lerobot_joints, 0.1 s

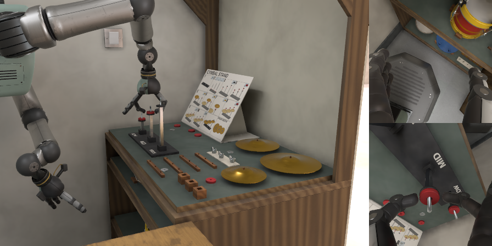R joints 107 20 -115 95 -63 12 25, 561 -65 950, 6 10 -99, -77 64 2, 36, tips 0 -28 129, 23 98 133, 0 26 131, -23 101 131. L joints 16 -4 -96 82 -68 -106 -85, 208 -81 650, 53 15 -83, 37 -93 6, 126, tips 0 76 145, 23 -74 147, 0 -74 147, -23 -74 147. Torso joints 742. Base. Camera -79 -1328 1254, 52 82 -24, 84 -54 -1
{"right_j1.pos": 107.3, "right_j2.pos": 20.1, "right_j3.pos": -115.3, "right_j4.pos": 94.8, "right_j5.pos": -62.6, "right_j6.pos": 12.5, "right_j7.pos": 25.0, "right_grip.pos": 29, "right_thumb_x.pos": 0.0, "right_thumb_y.pos": -28.0, "right_thumb_z.pos": 128.9, "right_index_x.pos": 23.0, "right_index_y.pos": 98.5, "right_index_z.pos": 132.9, "right_middle_x.pos": 0.0, "right_middle_y.pos": 25.9, "right_middle_z.pos": 130.5, "right_ring_x.pos": -23.0, "right_ring_y.pos": 100.9, "right_ring_z.pos": 130.8, "left_j1.pos": 16.3, "left_j2.pos": -3.7, "left_j3.pos": -95.7, "left_j4.pos": 81.9, "left_j5.pos": -67.7, "left_j6.pos": -106.3, "left_j7.pos": -84.6, "left_grip.pos": 100, "left_thumb_x.pos": 0.0, "left_thumb_y.pos": 75.7, "left_thumb_z.pos": 144.9, "left_index_x.pos": 23.0, "left_index_y.pos": -74.0, "left_index_z.pos": 146.6, "left_middle_x.pos": 0.0, "left_middle_y.pos": -74.0, "left_middle_z.pos": 146.6, "left_ring_x.pos": -23.0, "left_ring_y.pos": -74.0, "left_ring_z.pos": 146.6, "t1.pos": 742.4, "forward.pos": 0.0, "left.pos": 0.0, "turn_left.pos": 0.0}

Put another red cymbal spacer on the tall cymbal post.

{"right_j1.pos": 107.4, "right_j2.pos": 20.1, "right_j3.pos": -115.3, "right_j4.pos": 94.8, "right_j5.pos": -62.6, "right_j6.pos": 12.6, "right_j7.pos": 25.0, "right_grip.pos": 29, "right_thumb_x.pos": 0.0, "right_thumb_y.pos": -27.6, "right_thumb_z.pos": 128.8, "right_index_x.pos": 23.0, "right_index_y.pos": 101.8, "right_index_z.pos": 129.5, "right_middle_x.pos": 0.0, "right_middle_y.pos": 26.0, "right_middle_z.pos": 130.4, "right_ring_x.pos": -23.0, "right_ring_y.pos": 103.0, "right_ring_z.pos": 129.1, "left_j1.pos": 16.3, "left_j2.pos": -3.7, "left_j3.pos": -95.7, "left_j4.pos": 81.9, "left_j5.pos": -67.7, "left_j6.pos": -106.3, "left_j7.pos": -84.6, "left_grip.pos": 100, "left_thumb_x.pos": 0.0, "left_thumb_y.pos": 75.7, "left_thumb_z.pos": 144.9, "left_index_x.pos": 23.0, "left_index_y.pos": -74.0, "left_index_z.pos": 146.6, "left_middle_x.pos": 0.0, "left_middle_y.pos": -74.0, "left_middle_z.pos": 146.6, "left_ring_x.pos": -23.0, "left_ring_y.pos": -74.0, "left_ring_z.pos": 146.6, "t1.pos": 742.5, "forward.pos": 0.1, "left.pos": 0.2, "turn_left.pos": 0.0}
